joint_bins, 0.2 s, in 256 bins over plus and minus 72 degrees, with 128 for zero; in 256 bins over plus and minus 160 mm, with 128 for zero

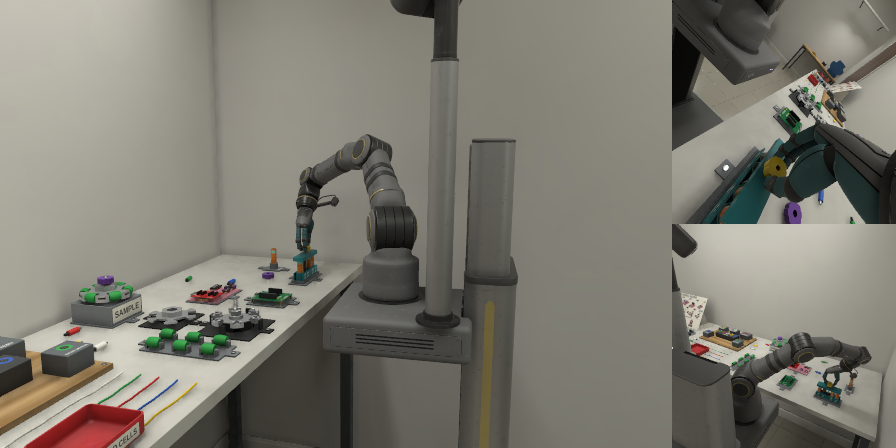R joints 72 46 31 72 5 92 -132, 356 -287 100, 0 0 -100, 5 100 0, 19, tips 14 23 104, 20 55 106, 5 53 105. Torso joints 492. Base. Camera -125 1271 436, 24 -96 -16, -97 -24 0

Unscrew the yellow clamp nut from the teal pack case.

128 128 128 127 128 129 128 14 128 128 128 128 128 128 128 128 128 128 128 128 128
